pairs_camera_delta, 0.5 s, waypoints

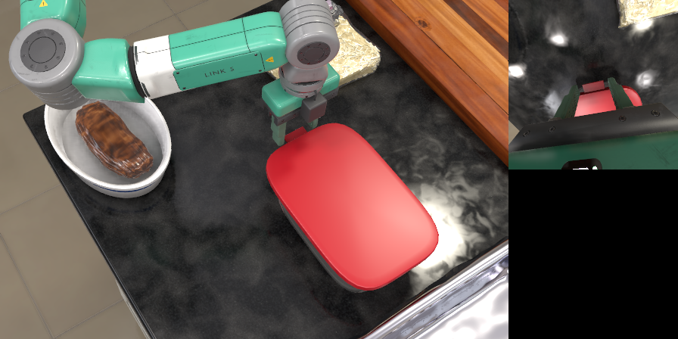R 66 -67 1103, -3 52 85, 84 -45 30, 54. Camera 1911, 2 -52 -85

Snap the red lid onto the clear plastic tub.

position x=+47 y=+48 z=-62 rotation rx=-8.8 ry=+4.8 rz=-3.1
